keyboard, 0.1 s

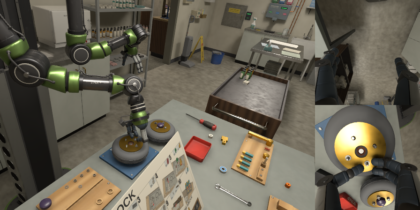R -23 575 678, -4 100 5, -62 -6 78, 15, tips 0 -16 128, 12 16 131, -12 16 131. L -110 455 1229, 9 99 10, -79 1 61, 126, tips 0 75 145, 12 -74 147, -12 -74 147. Base. Camera 648, 6 50 86, 99 -12 0

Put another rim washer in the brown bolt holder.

R> x6 thumb 0 3 0 index 0 -3 0 middle 0 -3 0
